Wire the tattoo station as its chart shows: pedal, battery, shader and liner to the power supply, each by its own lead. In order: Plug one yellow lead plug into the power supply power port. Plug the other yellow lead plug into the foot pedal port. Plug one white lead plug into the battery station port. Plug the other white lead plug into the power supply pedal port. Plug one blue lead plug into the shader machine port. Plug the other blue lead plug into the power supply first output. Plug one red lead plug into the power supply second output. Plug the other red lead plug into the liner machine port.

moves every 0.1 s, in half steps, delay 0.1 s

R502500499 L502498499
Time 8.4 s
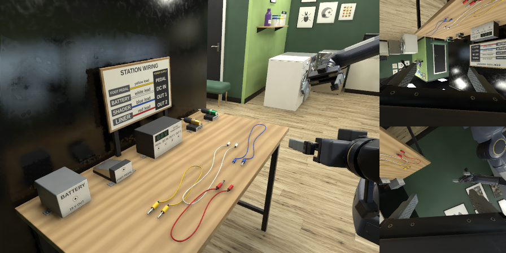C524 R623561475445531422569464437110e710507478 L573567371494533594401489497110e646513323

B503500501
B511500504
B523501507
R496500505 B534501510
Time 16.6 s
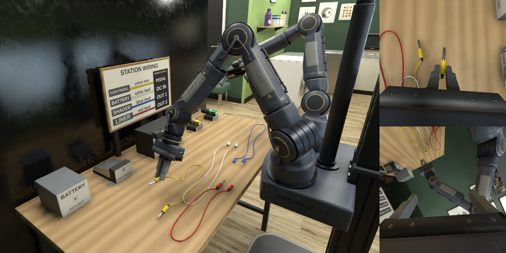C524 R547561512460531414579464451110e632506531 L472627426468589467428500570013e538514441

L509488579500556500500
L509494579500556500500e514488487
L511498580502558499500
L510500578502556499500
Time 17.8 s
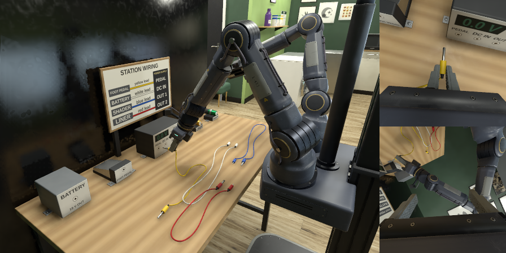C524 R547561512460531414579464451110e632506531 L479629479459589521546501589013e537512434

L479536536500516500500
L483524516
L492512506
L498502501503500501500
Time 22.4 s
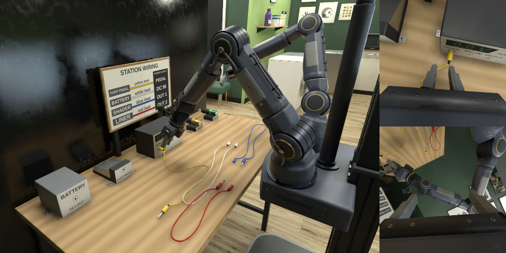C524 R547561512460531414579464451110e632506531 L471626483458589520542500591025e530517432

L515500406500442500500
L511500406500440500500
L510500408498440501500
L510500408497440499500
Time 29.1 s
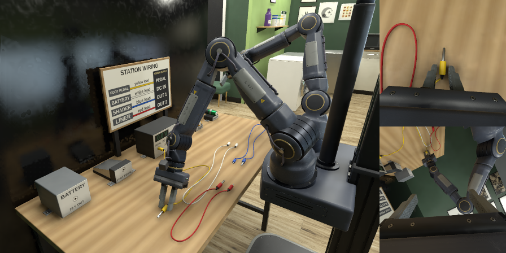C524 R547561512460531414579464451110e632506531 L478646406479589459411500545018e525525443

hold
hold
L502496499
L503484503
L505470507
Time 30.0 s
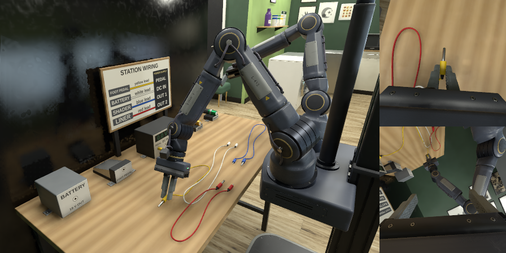C524 R547561512460531414579464451110e632506531 L479636409479589459411500545013e531518439

L503486503
hold
hold
hold
L495490504500510500500
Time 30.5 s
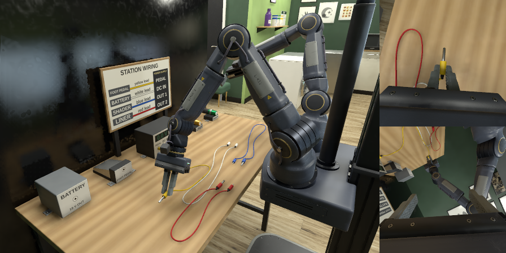C524 R547561512460531414579464451110e632506531 L479633410479589459411500545013e534515438

L487482510500524500500
L478474519500538500500e513482470
L470472526500548500500
L469474529500554500500
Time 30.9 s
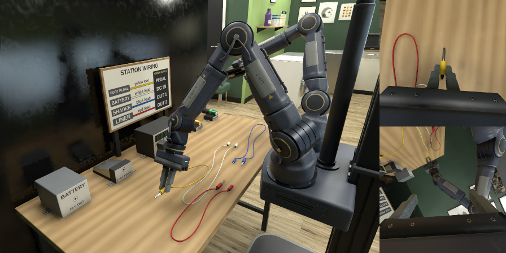C524 R547561512460531414579464451110e632506531 L475629413471589464422500563013e537512432

L467478530501556502500
L468486532501556502500
L470494531500556500500
L470498531500556500500
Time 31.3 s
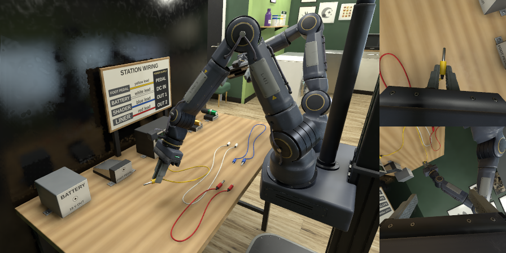C524 R547561512460531414579464451110e632506531 L468626420459589479454500589013e537510425

L470498531502558499500
L470498531503558501500
L470498531501556502500
L471506534500556500500
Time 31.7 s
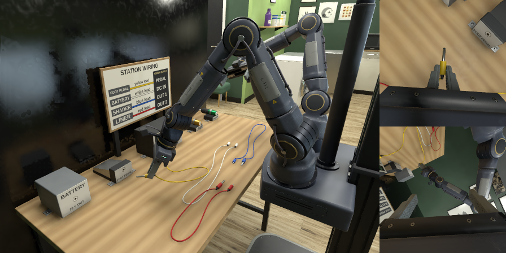C524 R547561512460531414579464451110e632506531 L461626427454589498496500600013e533511412

L473512534500556500500
L474522531500558500500
L472532532500556500500
L463534536503544501500
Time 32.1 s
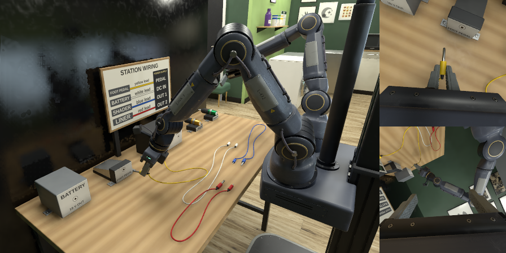C524 R547561512460531414579464451110e632506531 L455629434457589517537501593013e523519397

L456534539503532501500
L464522531500518500500
L474512520
L489502509
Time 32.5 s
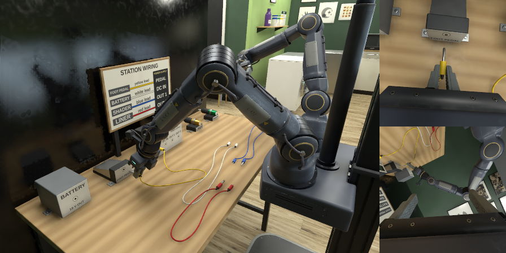C524 R546561512460531414579464451110e632506531 L447636441462589525555500583013e515529394

L497500503
hold
hold
L493498505
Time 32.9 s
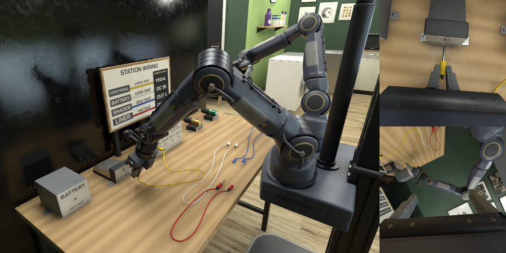C524 R547561512460531414579464451110e632506531 L445636442462589525555500583013e514530394

L484500514
L482500514
L485498511
L487496510
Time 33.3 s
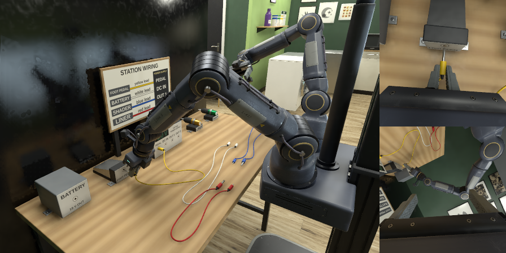C524 R546561512460531414579464451110e632506531 L442636445462589525555500583013e512532396

L489498509
hold
hold
hold
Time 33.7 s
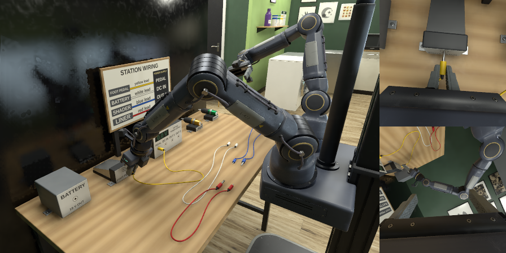C524 R546561512460531414579464451110e632506531 L440636446462589525555500583013e511533397

L500496500
L499496503
L492496506
L487496510
L480496515
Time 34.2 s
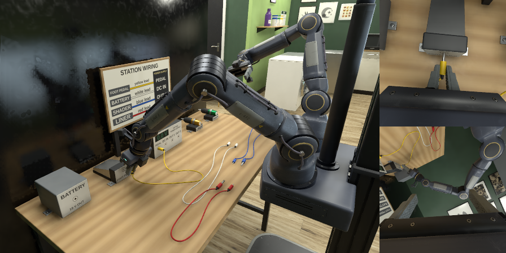C524 R547561512460531414579464451110e632506531 L439636447462589525555500583013e511533397

L477496517
L477496517
L473496518
L481496513
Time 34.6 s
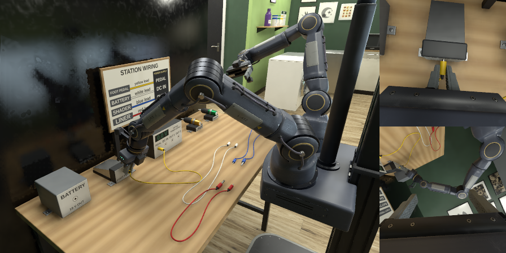C524 R547561512460531414579464451110e632506531 L436636449463590524555500583013e509536399

hold
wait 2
L497496503
L504496498
L505496498
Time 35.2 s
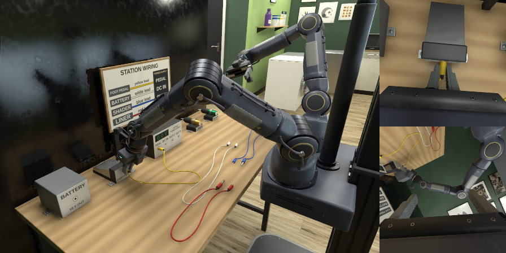C524 R547561512460531414579464451110e632506532 L436636449463590524555500583013e509536399

hold
hold
L503496501500502500510
L501496502500502500512
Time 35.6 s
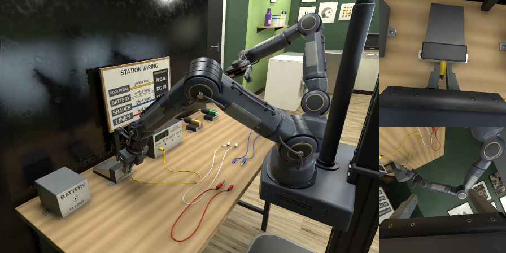C524 R546561512460531414579464451110e632506531 L436636449462589525555500583013e509536399

hold
hold
hold
L504496498
L510482493
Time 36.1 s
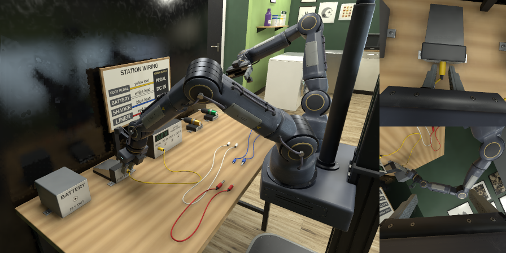C524 R547561512460531414579464451110e632506531 L435636449462589526556500583025e509536398

L522466490
L544452496500506500500
L565448509501514502500e540458472
L583464529501524502500e538464477
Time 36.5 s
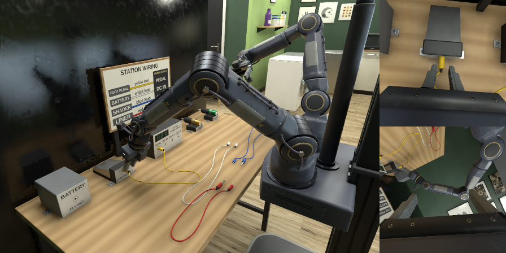C524 R546561512460531414579464451110e632506531 L442628448463589527559500581025e516528394

L590488546502530499500
L596498560502534499500
L592498560500534500500
L592498564500536500500
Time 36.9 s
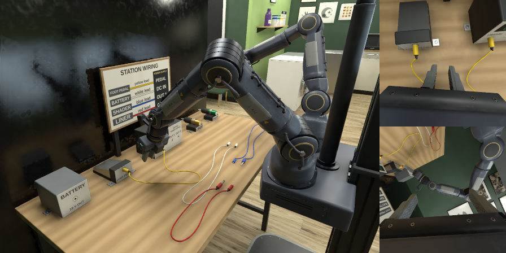C524 R546561512460531414579464451110e632506531 L459625456468588534573500569025e520524393

L588498566502534499500
L589500568502536499500
L587498569503536501500
L586498567503536501500
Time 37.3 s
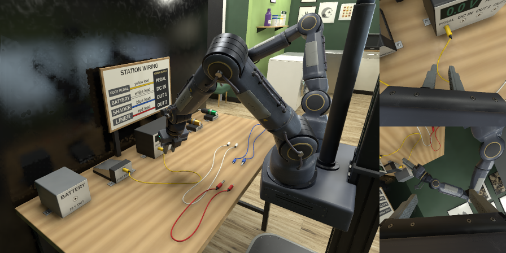C524 R547561512460531414579464451110e632506531 L478625471478588542588500547025e522522396

L588500566500536500500
L591500567500536500500
L590498565502534499500
L591498563502534499500e483512531
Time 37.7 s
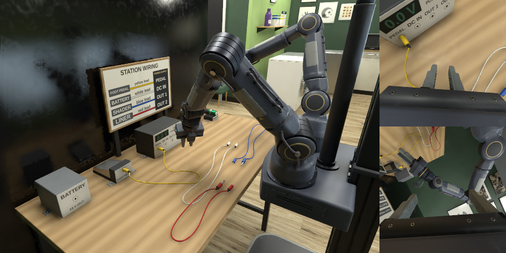C524 R547561512460531414579464451110e632506531 L497625485489588547598500522025e520521402

L590500561502536499500
L591504558502536499500
L592508560502534499500
L592510560500534500500
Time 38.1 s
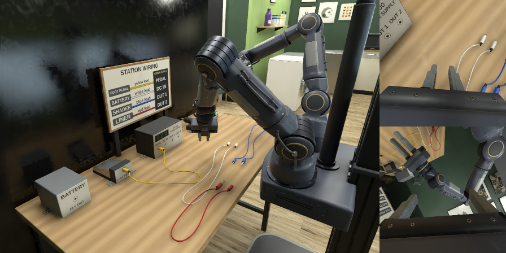C524 R547561512460531414579464451110e632506531 L517626498503587549600500495025e517524410

L589510559501534502500
L580510552502530499500
L570512544502526499500
L551510532502520499500
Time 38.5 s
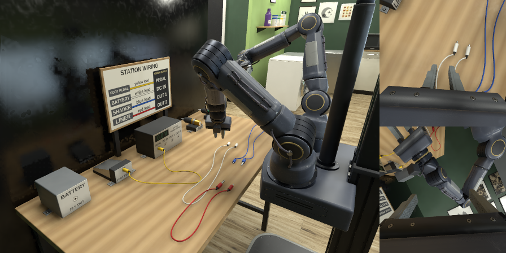C524 R547561512460531414579464451110e632506531 L536628511514587547596500471025e515528424

L535506520502514499500
L517500508
L505498502
hold
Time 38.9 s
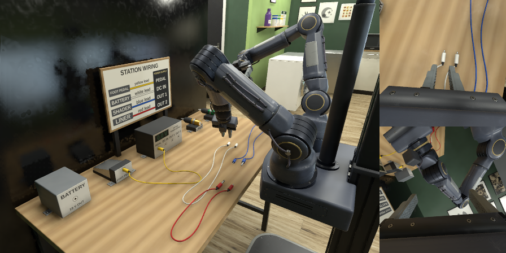C524 R547561512460531414579464451110e632506531 L544630516520587546592500461025e514531430

hold
L505518507500502500500
L511538515500506500500
L516554526498506501500
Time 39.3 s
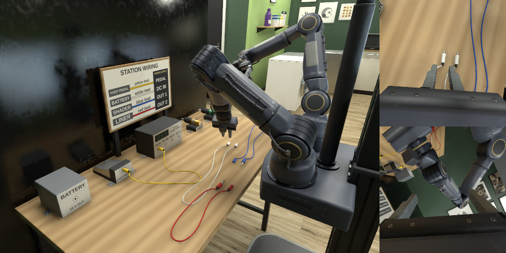C524 R547561512460531414579464451110e632506531 L544631517520587546592500460025e514531432

L517560530500504500500
L515552524500504500500
L509532516
L505514507
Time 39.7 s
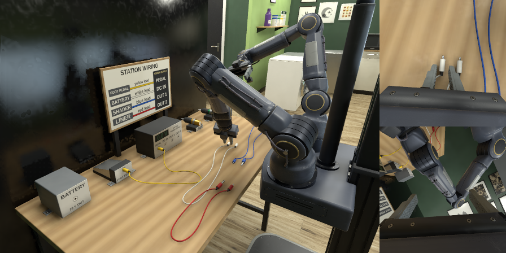C524 R547561513460531414579464451110e632506531 L548645523522587544590499456025e514539445

hold
hold
L501498497501500502476
hold
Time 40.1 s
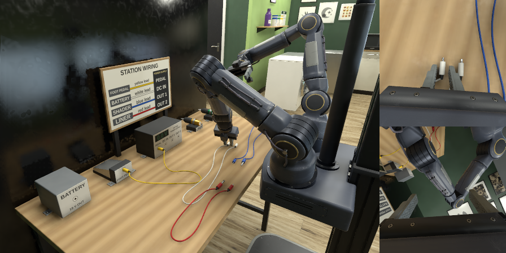C524 R547561512460531414579464451110e632506531 L548646524522587544590500456025e514539446

hold
hold
hold
hold
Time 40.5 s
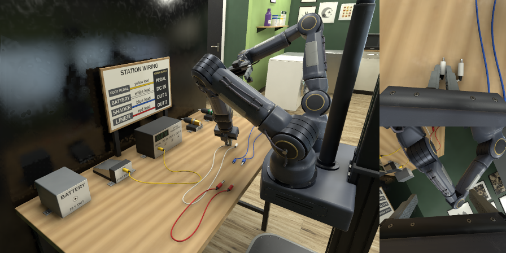C524 R547561512460531414579464451110e632506531 L548646524521587544590500456011e515539446

L499496498e490508493
L498484496
L499468492
L496454486
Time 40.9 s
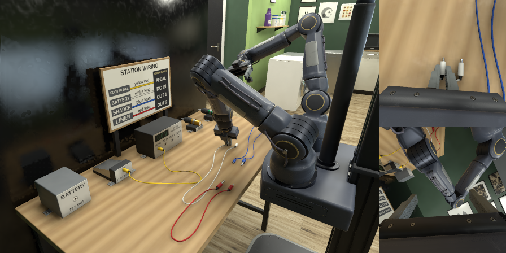C524 R547561512460531414579464451110e632506531 L548645524521587545590500456011e514539445

L495448485
L496458486
L499472492
L500486496
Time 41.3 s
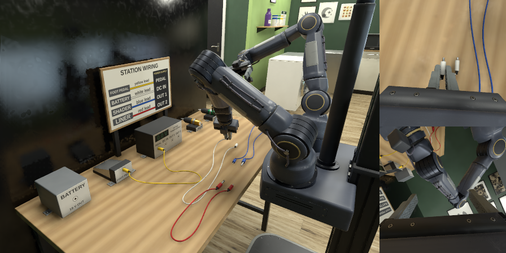C524 R547561512460531414579464451110e632506531 L547634521521587544590500456011e513534436

L501494497
hold
hold
L486494484500494500500
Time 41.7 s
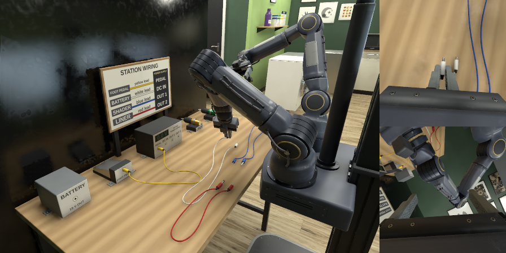C524 R547561512460531414579464451110e632506531 L547633520521587545590500456011e513534436

L468490468500488500500
L449484448502482499500
L434482435502478499500
L426482426500476500500
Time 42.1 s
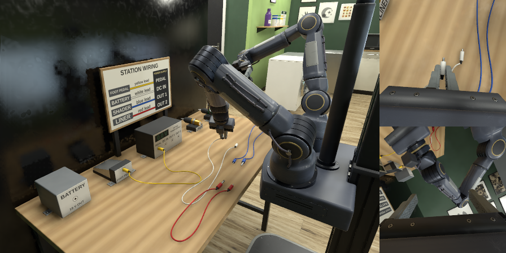C524 R547561512460531414579464451110e632506531 L538631513517587547594500466011e513531428

L425482424497476499500
L424484422500476500500
L424486422500474500500
L425488424500474500500
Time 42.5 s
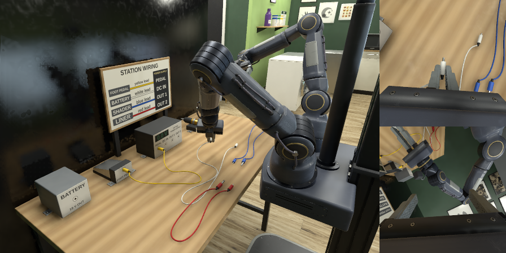C524 R547561512460531414579464451110e632506531 L521627497508587549599500483011e515527409

L421488421500474500500
L421492421500476500500e516504427
L423496425498476501500e516506436
L422498423498474501500
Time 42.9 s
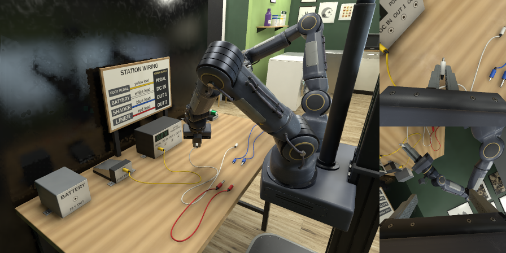C524 R547561512460531414579464451110e632506531 L504625480499587550600500503011e518526393

L424500422500474500500
L421498421500474500500
L421498421500474500500
L424498422501474502500
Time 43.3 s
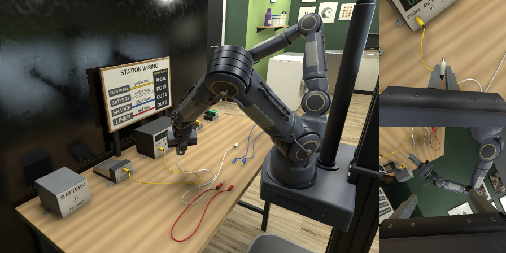C524 R547561512460531414579464451110e632506531 L486625463490587548598499522011e522527381

L423500420501474502500
L424500422498474501500
L424500422498474501500
L423498420500474500500
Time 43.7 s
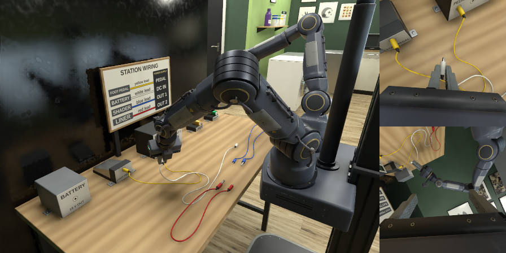C524 R546561512460531414579464451110e632506531 L467626444479587545590500543011e525529372

L424500422500474500500e496522476
L422502418500474500500
L424506422498474501500
L424508422499474503500
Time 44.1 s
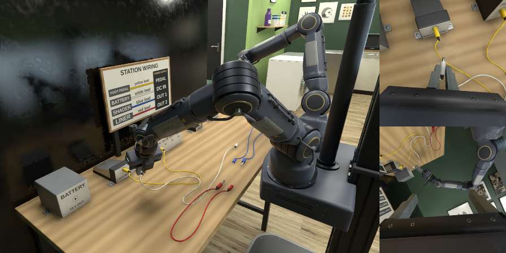C524 R546561512460531414579464451110e632506531 L450626427471587540581499559011e523534368

L424510422501474502500
L425514419500474500500
L426516421498476501500
L427518423498476501500
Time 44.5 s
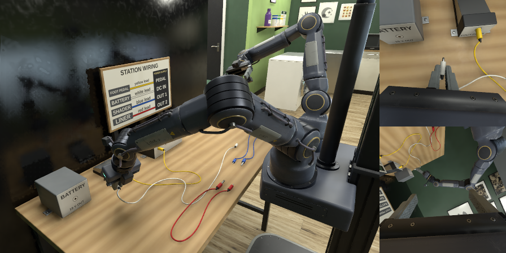C524 R546561512460531414579464451110e632506531 L435629412465587535570499572011e520540367

L427520429500476500500
L429520453501480502500
L431520478499486503500
L451514502498492501500
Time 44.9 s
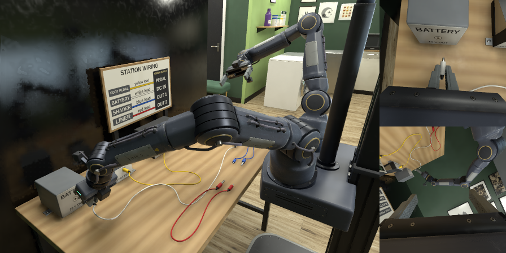C524 R546561512460531414579464451110e632506531 L417635400460587529557499582011e511553369

L468508512
L486502508
L497498503
hold
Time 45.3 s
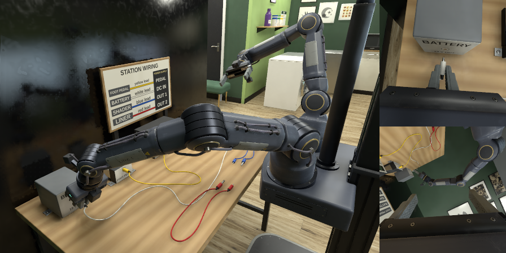C524 R546561512460531414579464451110e632506531 L412636401459587528556500583011e508556372

hold
hold
hold
L503496503
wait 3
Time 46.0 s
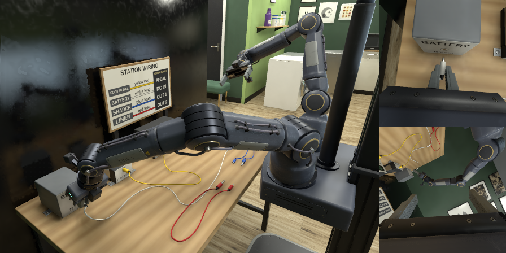C524 R546561512460531414579464451110e632506531 L412636402459587528556500583011e508556372

L494496507
L487496510
L484498514
L487498510
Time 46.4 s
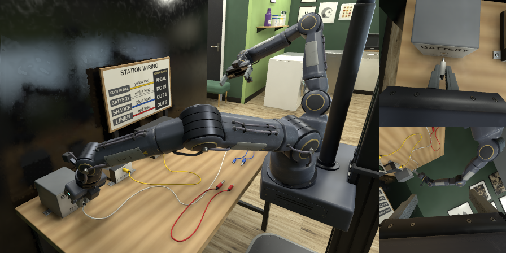C524 R546561512460531414579464451110e632506531 L410636403459587528556499583011e507557374

L489496509
L492496506
L495498504
L497498503
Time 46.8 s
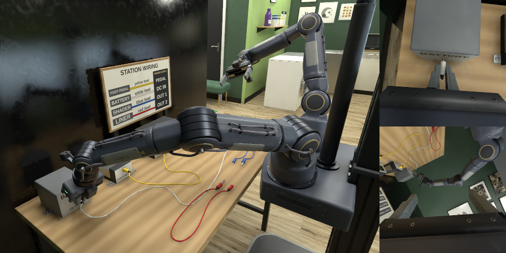C524 R547561512460531414579464451110e632506531 L408636404460587528556499583011e505559376

hold
hold
L497496503e499508498
L496496506
L490496511
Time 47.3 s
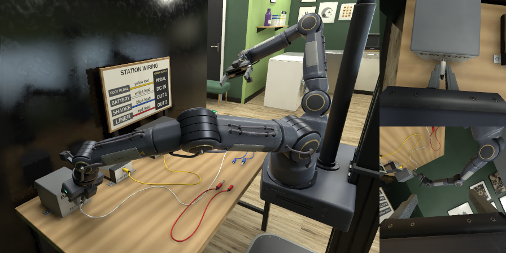C524 R546561512460531414579464451110e632506531 L408636405460587527556500583011e505560376

L482496514
L484496514
hold
hold
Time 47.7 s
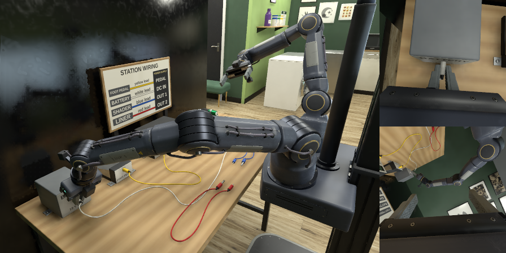C524 R546561512460531414579464451110e632507531 L406636405461588527556499583011e503562378

L499496503
L506496499
L508496499
hold
hold
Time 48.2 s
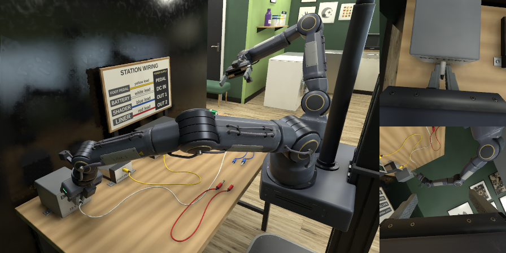C524 R546561512460531414579464451110e632507531 L406636405459587527556500583011e504561377

L503496503500500500510
L503496503500500500514
hold
L503496501
hold
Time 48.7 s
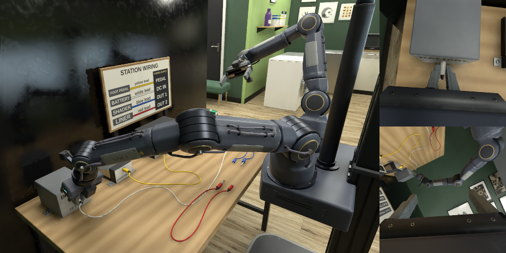C524 R546561512460531414579464451110e632506531 L406636406459587527555500583020e504560377

L504494500
L511480495
L525462491500502500500
L546448500500506500500
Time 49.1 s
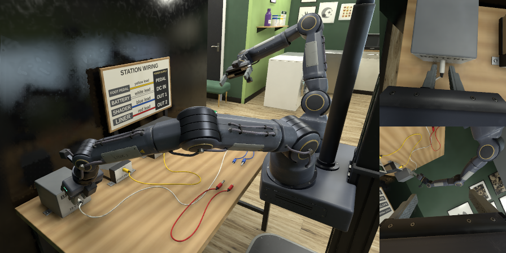C524 R546561512460531414579464451110e632506531 L408633405459587528556500583025e505559376

L568448516500512500500
L585466544500518500500
L589488563500524500500
L591498572499526498500
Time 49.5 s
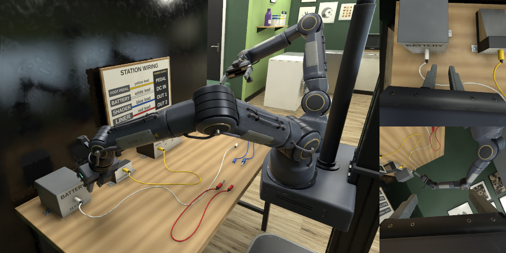C524 R547561512460531414579464451110e632506531 L425625412462587532566500575025e515543371

L591498573499526498500e527466492
L591498573500526500500
L591498572500524500500
L590498570499524498500
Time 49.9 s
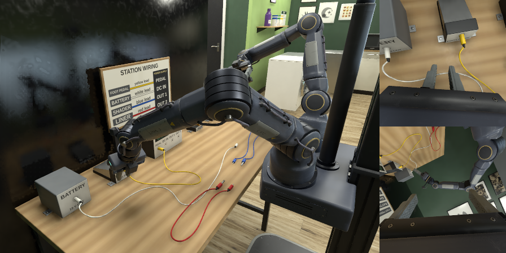C524 R546561512460531414579464451110e632506531 L442625426468587538577501563025e520537370

L591498573501526497500
L591498573502526499500
L589498572500526500500
L591498572499526498500
